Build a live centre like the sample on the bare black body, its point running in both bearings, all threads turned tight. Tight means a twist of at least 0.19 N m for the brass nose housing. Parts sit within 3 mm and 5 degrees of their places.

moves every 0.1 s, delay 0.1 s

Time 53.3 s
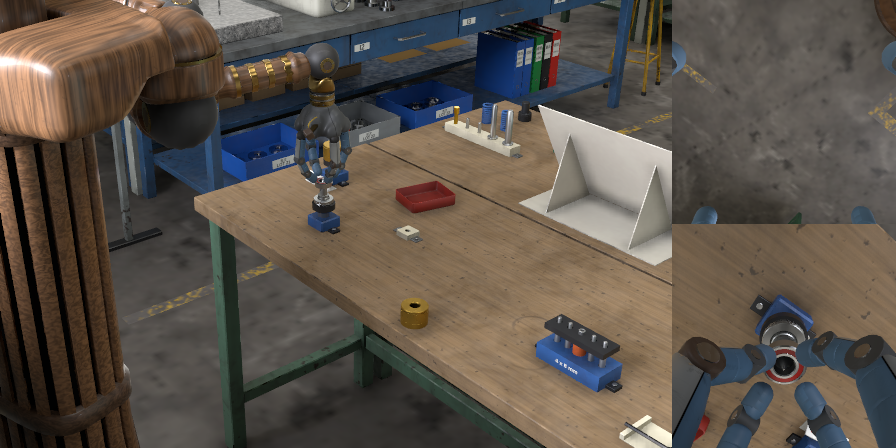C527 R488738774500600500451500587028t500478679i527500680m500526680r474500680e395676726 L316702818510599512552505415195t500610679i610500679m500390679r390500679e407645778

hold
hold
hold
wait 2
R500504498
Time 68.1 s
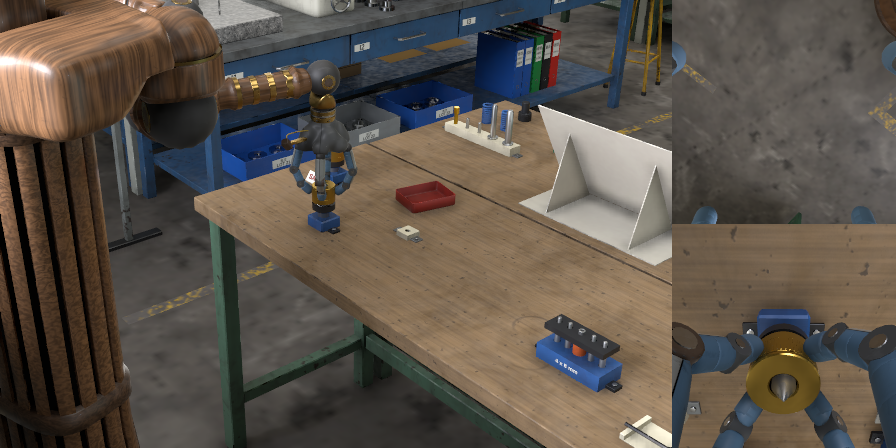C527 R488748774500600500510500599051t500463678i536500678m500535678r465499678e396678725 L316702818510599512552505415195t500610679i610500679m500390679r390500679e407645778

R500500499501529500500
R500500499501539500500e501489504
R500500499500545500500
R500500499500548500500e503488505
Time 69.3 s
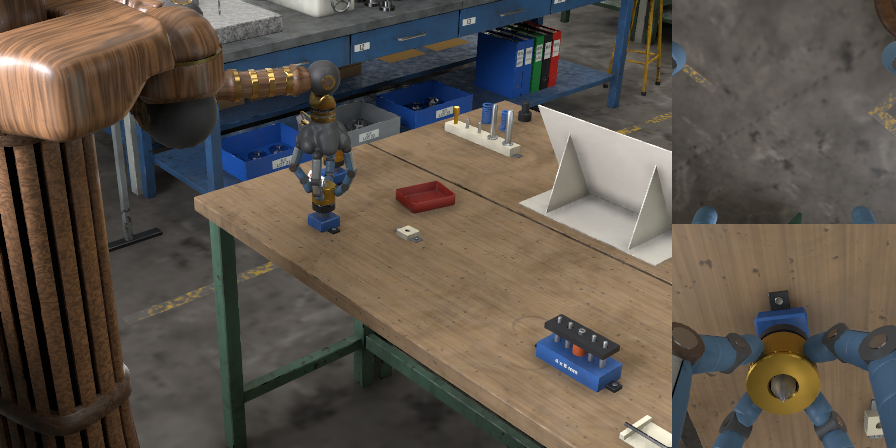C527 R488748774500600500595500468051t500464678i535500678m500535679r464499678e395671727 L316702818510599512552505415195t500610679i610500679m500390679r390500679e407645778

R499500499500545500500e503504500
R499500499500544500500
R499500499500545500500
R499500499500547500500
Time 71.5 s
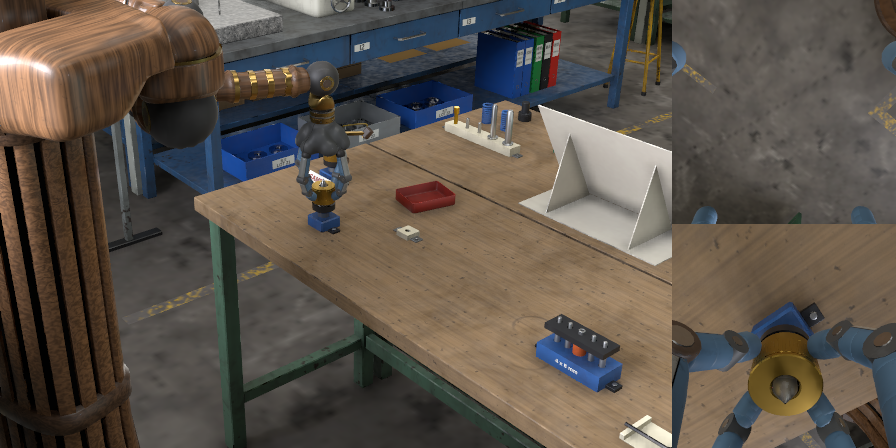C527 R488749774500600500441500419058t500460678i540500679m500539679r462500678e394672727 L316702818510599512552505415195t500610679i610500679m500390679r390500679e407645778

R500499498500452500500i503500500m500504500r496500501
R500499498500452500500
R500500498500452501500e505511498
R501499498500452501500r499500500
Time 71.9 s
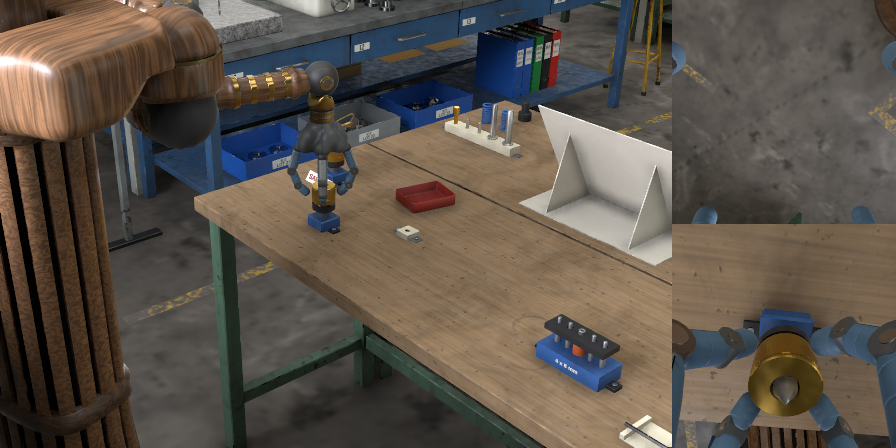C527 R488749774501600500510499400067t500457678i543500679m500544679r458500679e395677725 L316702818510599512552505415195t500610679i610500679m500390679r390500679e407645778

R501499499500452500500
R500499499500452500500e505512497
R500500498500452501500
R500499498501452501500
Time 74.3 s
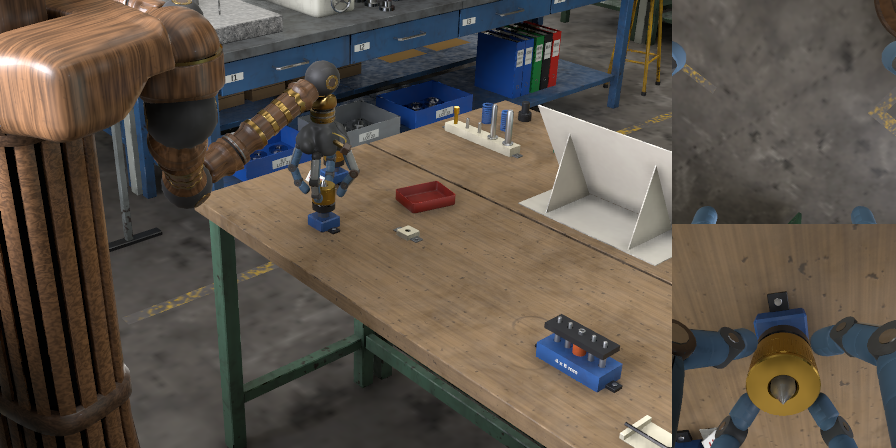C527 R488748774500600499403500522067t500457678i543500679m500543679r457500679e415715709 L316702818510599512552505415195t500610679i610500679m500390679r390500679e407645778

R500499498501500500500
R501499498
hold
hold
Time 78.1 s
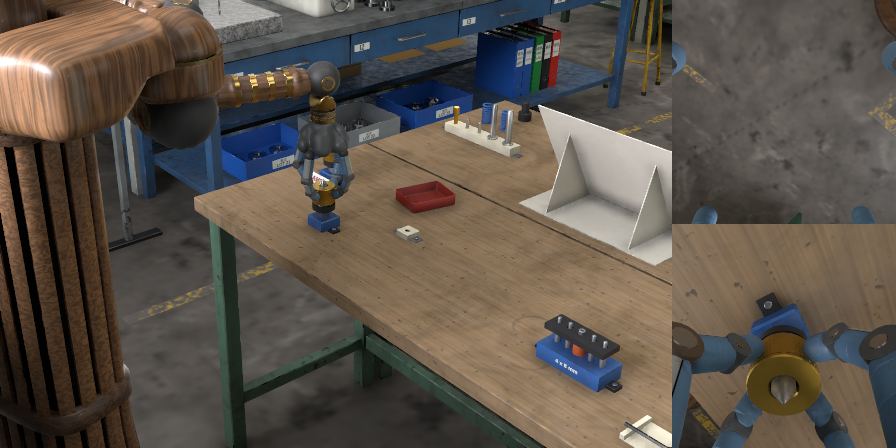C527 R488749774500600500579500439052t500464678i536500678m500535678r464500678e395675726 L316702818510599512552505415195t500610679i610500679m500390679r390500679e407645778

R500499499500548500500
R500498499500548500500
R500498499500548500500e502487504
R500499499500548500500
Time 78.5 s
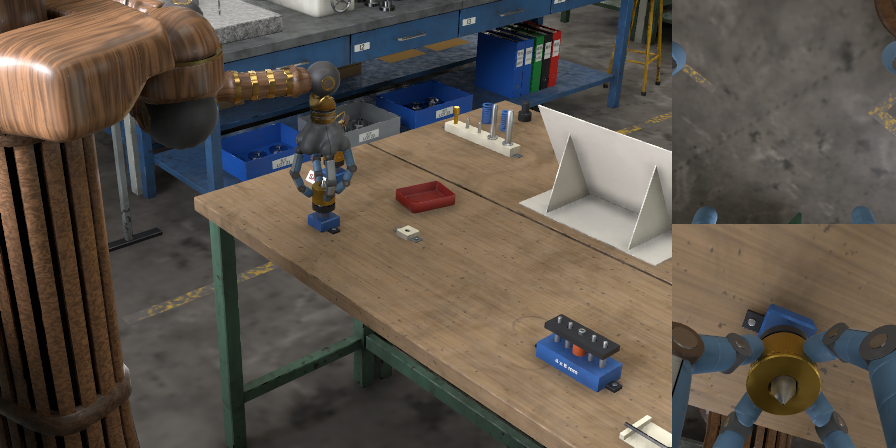C527 R488749774500600500519500402052t500464678i536500678m500535678r464500678e395672727 L316702818510599512552505415195t500610679i610500679m500390679r390500679e407645778

R500498499500547500500e504497502
R500498499500545499500
R500499499500543499500
R500499499500543500500e504501501
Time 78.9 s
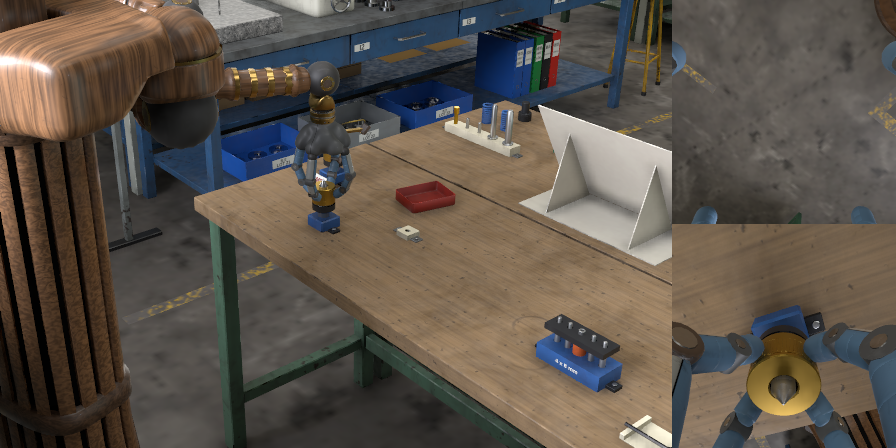C527 R488749774500600499458500409052t500464678i536500678m500535678r464500678e394669728 L316702818510599512552505415195t500610679i610500679m500390679r390500679e407645778

R501498499500534500500
R501498499500517500500
hold
hold
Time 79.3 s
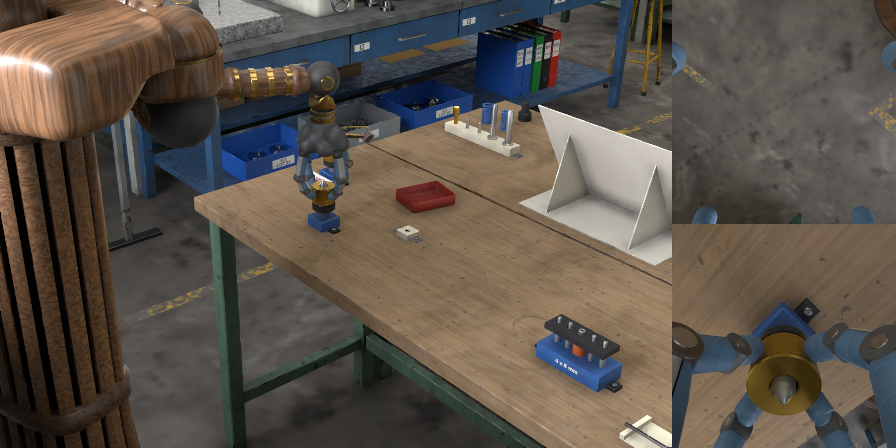C527 R488749774500600499421500439052t500464678i536500678m500535678r464500678e395669728 L316702818510599512552505415195t500610679i610500679m500390679r390500679e407645778

Rt500510496i484501493m499484493r516498493
Rt500504499i494500498m499494498r506499498
Rt500499500i501500500m500501500r499500500
Rt500499500i501500500m500501500r499500500
Rt500498500i501500500m500501500r499500500
Rt500498500i502500500m500501500r498500500
Rt500497500i503500500m500503500r497500500
Rm500503499
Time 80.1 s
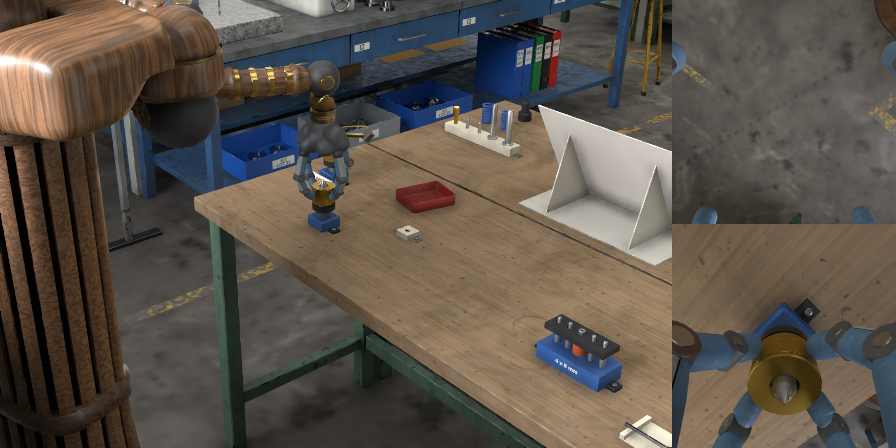C527 R488748774500600499421500438058t500461678i539500679m500539679r461500679e395669728 L316702818510599512552505415195t500610679i610500679m500390679r390500679e407645778

R500500498i502500500r497500500
Rt500499500i502500500m500502500
R500500498500499500500t500498500m500502501r498500500
R500499498501486500500i502500500
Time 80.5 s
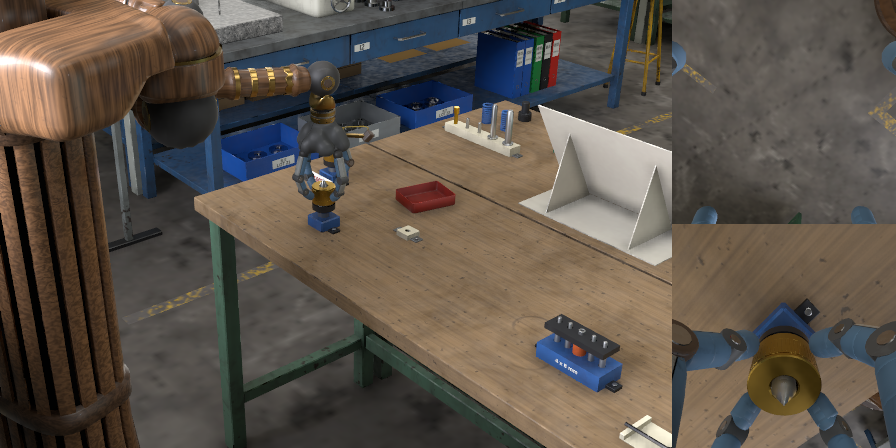C527 R488749774500600499421500438063t500459678i542500679m500542678r458500679e395669728 L316702818510599512552505415195t500610679i610500679m500390679r390500679e407645778

R500499499501471500500r499500500
R500499499500461500500
R500499499500455500500e504509499
R500500498500453500500
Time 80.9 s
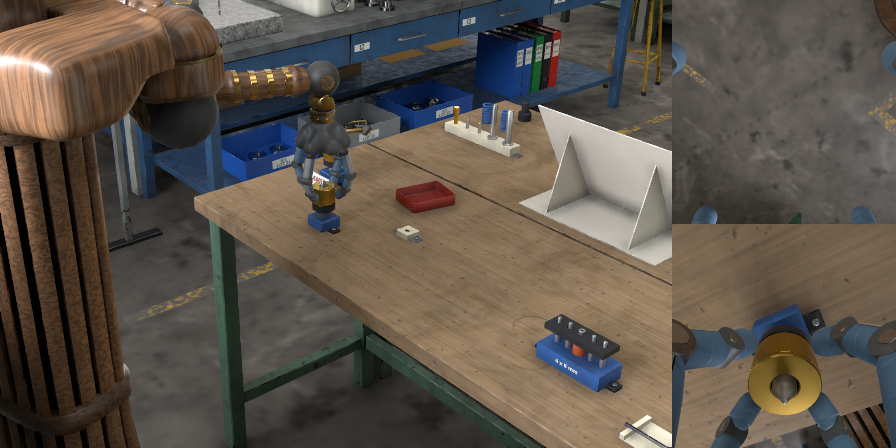C527 R488749774500600500457500410066t500457678i543500679m500543679r457500679e395672727 L316702818510599512552505415195t500610679i610500679m500390679r390500679e407645778

R500499498500452500500
R501499498500452500500e505511498
R501500498500452501500
R500499499500453501500
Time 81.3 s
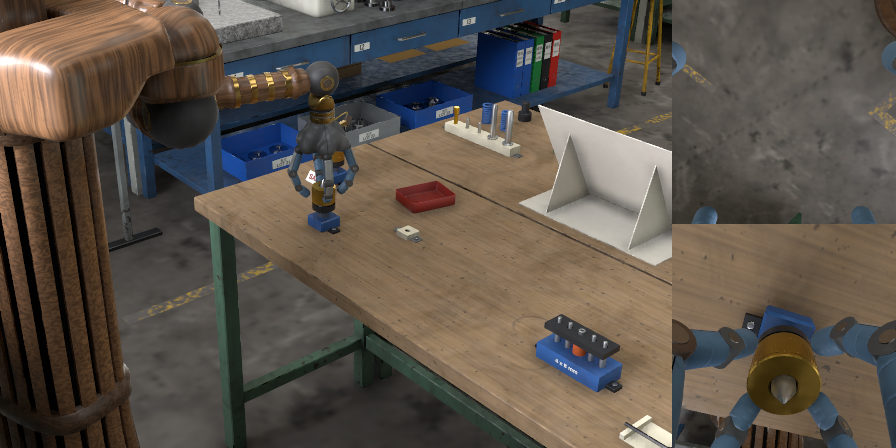C527 R488748774501600500528500404066t500457678i543500679m500543679r457500679e395677725 L316702818510599512552505415195t500610679i610500679m500390679r390500679e407645778

R500500498500453500500
R500499498500452500500e505512497
R500500498500452500500
R501499499500452501500
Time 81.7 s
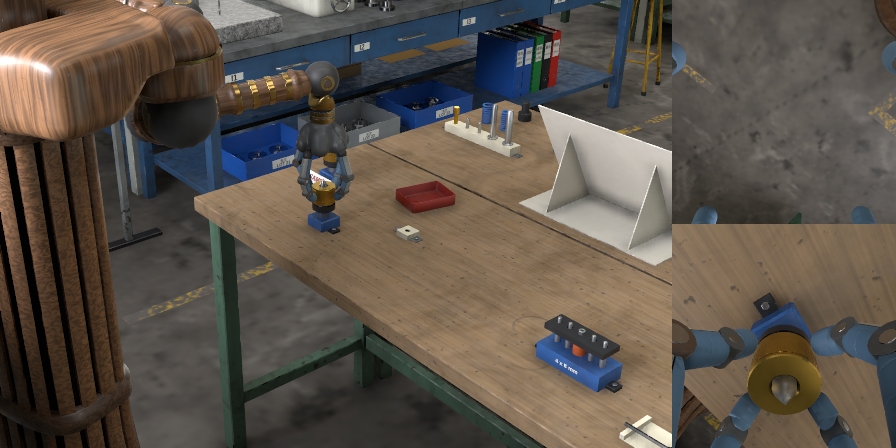C527 R488748774501600500585499447066t500457678i543500679m500543679r457500679e396683724 L316702818510599512552505415195t500610679i610500679m500390679r390500679e407645778

R501500498500452501500e508514497
R501499499501451500500
R500499499501450500500
R500499498500450500500e509514496
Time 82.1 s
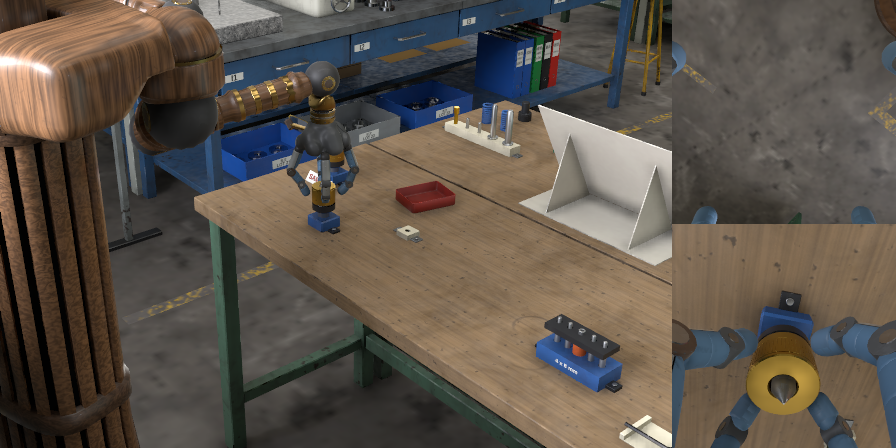C527 R488748774501600500598499519066t500457678i543500679m500543679r457500679e398689721 L316702818510599512552505415195t500610679i610500679m500390679r390500679e407645778

R500500498500450500500
R500500499500450501500
R500500499500451501500e513515495
R501499498500451500500
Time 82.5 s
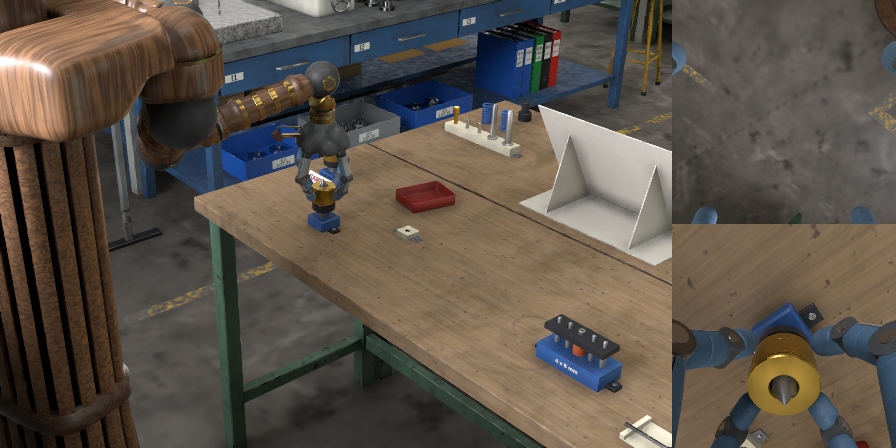C527 R488749774500600500566500576066t500457678i543500679m500543679r457500679e401697718 L316702818510599512552505415195t500610679i610500679m500390679r390500679e407645778

R500499498500450500500e512515494
R500500498500450500500
R500499499500450500500
R501500498500449500500e515515494
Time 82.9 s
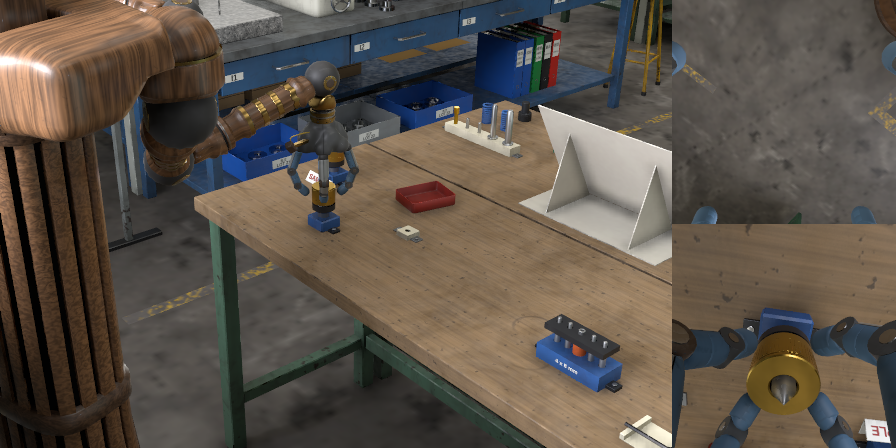C527 R488749774500600500486500599066t500457678i543500679m500543679r457500679e405704715 L316702818510599512552505415195t500610679i610500679m500390679r390500679e407645778

R500500499500448501500
R500499499500447501500
R501499498500450500500e516513493
R500500498501454501500
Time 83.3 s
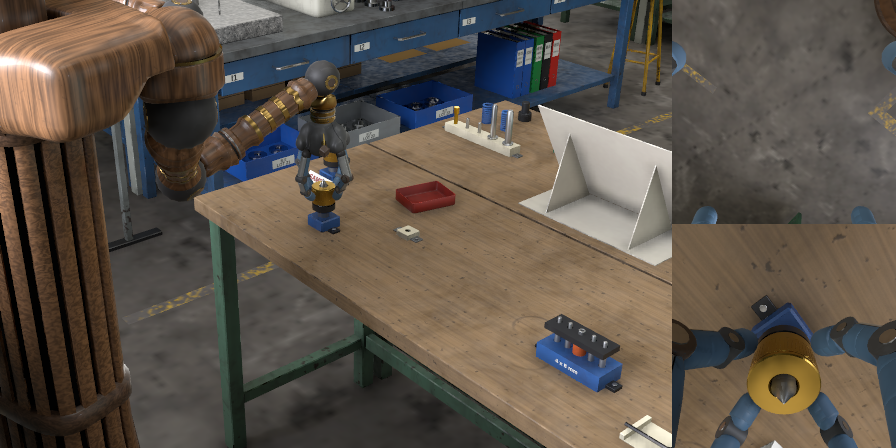C527 R488748774500600499420501560066t500457678i543500679m500543679r457500679e412712711 L316702818510599512552505415195t500610679i610500679m500390679r390500679e407645778

R500500498501465501500e510506497
R500500498500483500500
R500499499
hold
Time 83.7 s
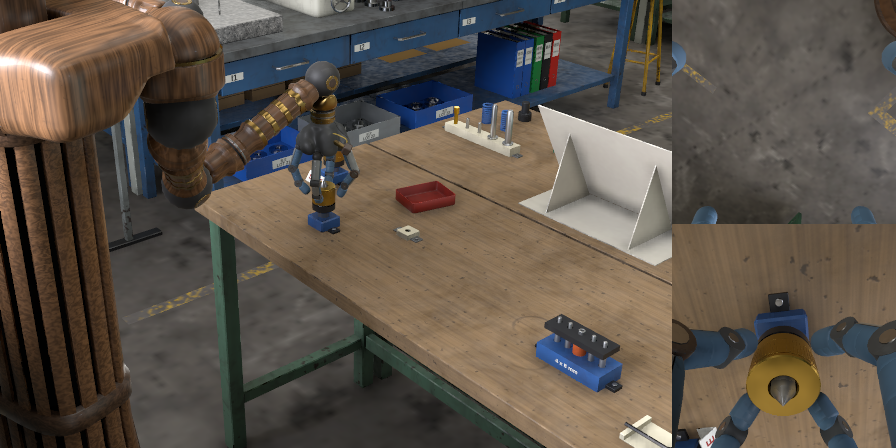C527 R488749774500600499403500522066t500457678i543500679m500543679r457500679e415715709 L316702818510599512552505415195t500610679i610500679m500390679r390500679e407645778

hold
Rt500504500i495500500m500495500r505500500
Rt500510500i490500500m500490500r510500500
Rt500501500i497500499m500496499r503500499
Rt500505498i491500496m500490496r509500496
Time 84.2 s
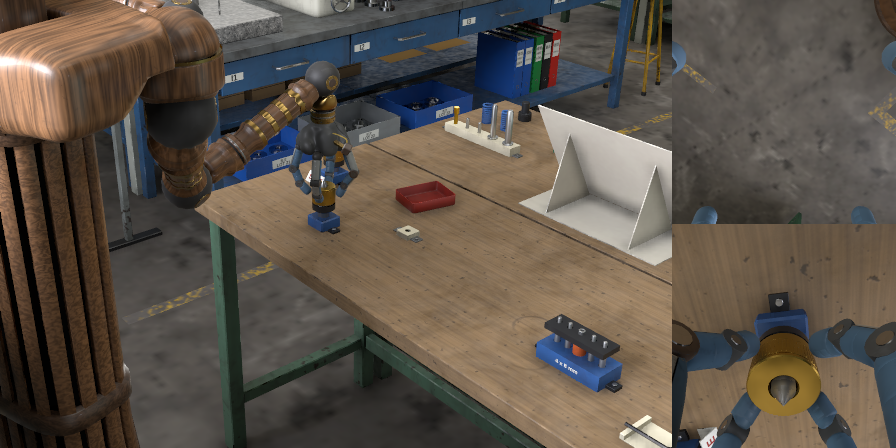C527 R488749774500600499403500523057t500462679i539500679m500539679r461500679e415715709 L316702818510599512552505415195t500610679i610500679m500390679r390500679e407645778

Rt500510496i485500494m500484493r516500493
Rt500513495i481500492m500480491r520500492
R501498499501507500500e495491506
R501498499501521500500e482477515
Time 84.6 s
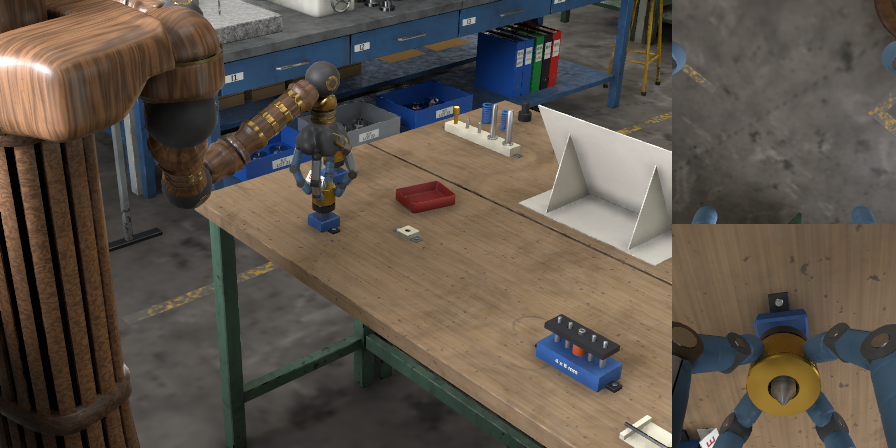C527 R488749774500600499403500523053t500464678i536500678m500536678r464500678e415715709 L316702818510599512552505415195t500610679i610500679m500390679r390500679e407645778

R500498499500536500500m498481491e476468519
R500498499500546500500
R500498499500551500500e487477512
R500498498500551500500
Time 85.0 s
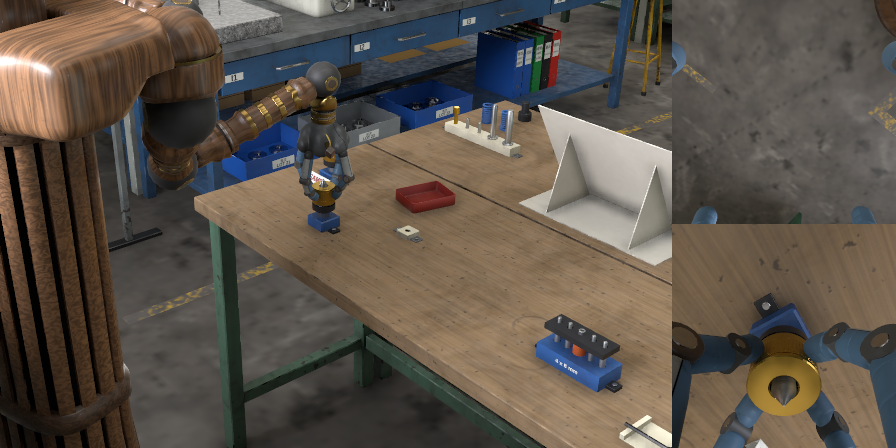C527 R488749774499600500425500566052t500464678i536500677m501536678r464501678e407706714 L316702818510599512552505415195t500610679i610500679m500390679r390500679e407645778

R500498498500550500500e491480510
R500498499500550500500
R500498499500550500500e493481509
R500498498500550500500
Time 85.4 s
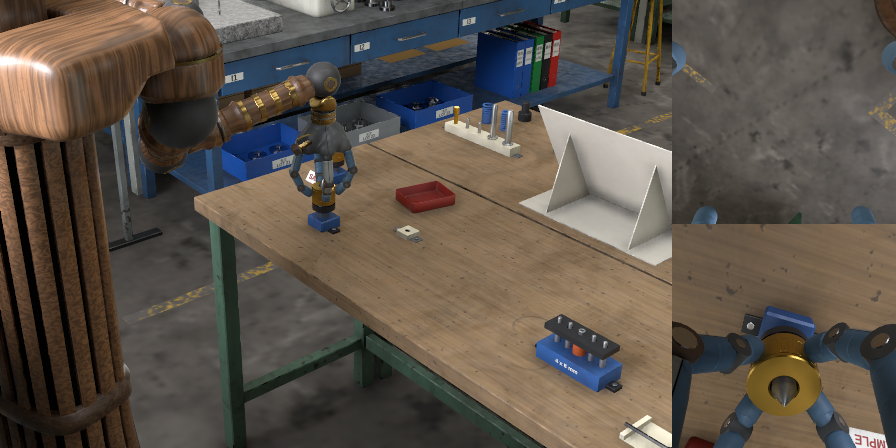C527 R488749774499600500491500600052t500464678i536500677m501536678r464500678e402697718 L316702818510599512552505415195t500610679i610500679m500390679r390500679e407645778

R500498498500550500500
R500498499500550500500e496481508
R500498498500550500500
R500498498500550499500
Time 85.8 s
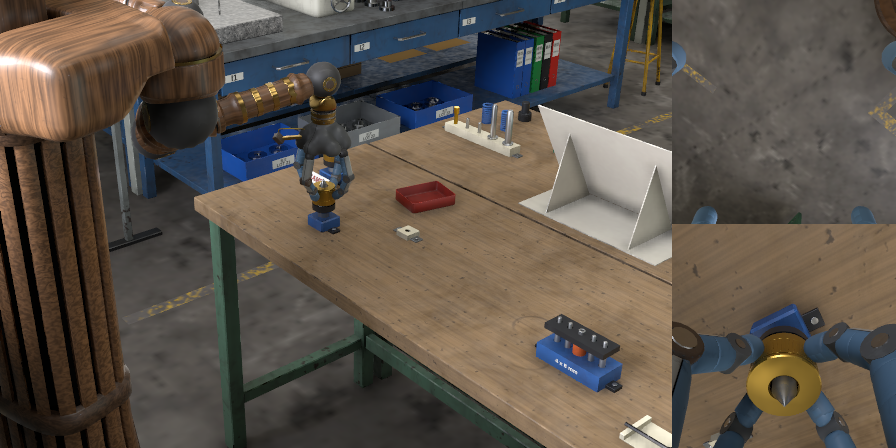C527 R488749774499600500562500578052t500464678i536500677m501536678r464500678e398690721 L316702818510599512552505415195t500610679i610500679m500390679r390500679e407645778

R500498499500550499500i482502492m498481492r519499492e497483507
R500498499500550500500
R500498498500549500500
R500498498500548500500e500486505
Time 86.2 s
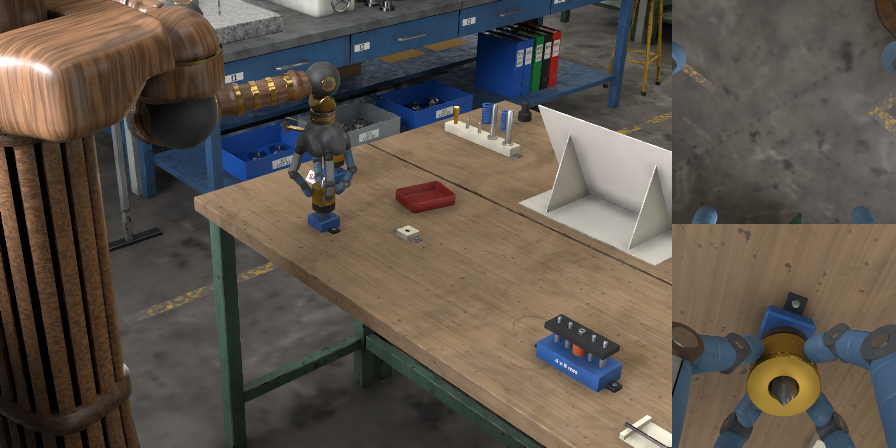C527 R488749774500600500599500514052t500464678i536501677m500536678r464500678e396683724 L316702818510599512552505415195t500610679i610500679m500390679r390500679e407645778

R500498498500548499500
R500498498500547499500
R500498498500545500500
R500498499500544500500
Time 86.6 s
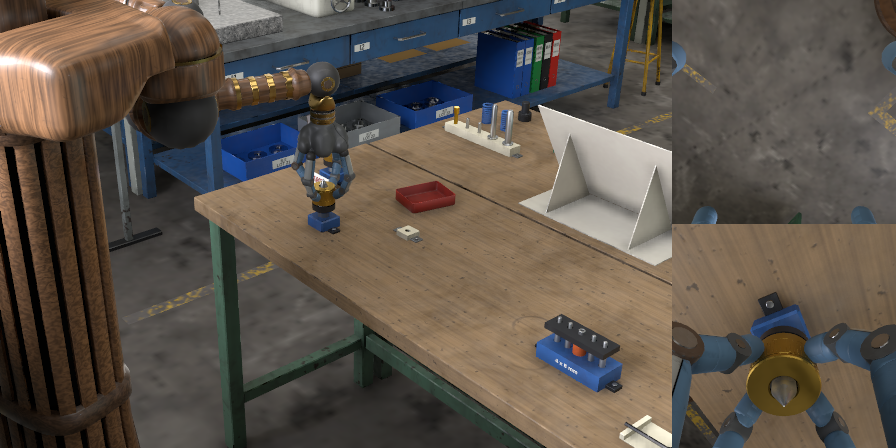C527 R488749774500600500583500444052t500464678i536501677m500536678r464500678e395678725 L316702818510599512552505415195t500610679i610500679m500390679r390500679e407645778

R500498499500545500500
R500498498500547499500
R500498498500548499500
R500498499500548500500
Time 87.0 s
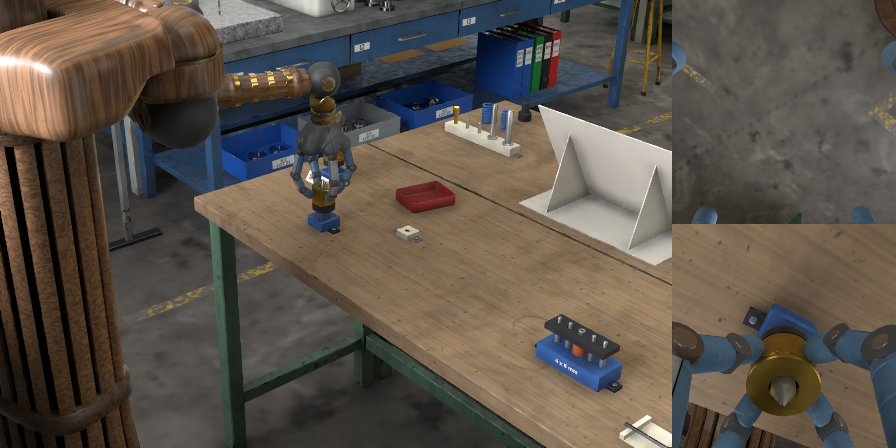C527 R488749774500600500529500404052t500464678i536501677m500536678r464500678e395674726 L316702818510599512552505415195t500610679i610500679m500390679r390500679e407645778

R500498499500548500500e504487505
R500498499500548500500
R500498499500546500500
R500498499500544500500e503500501
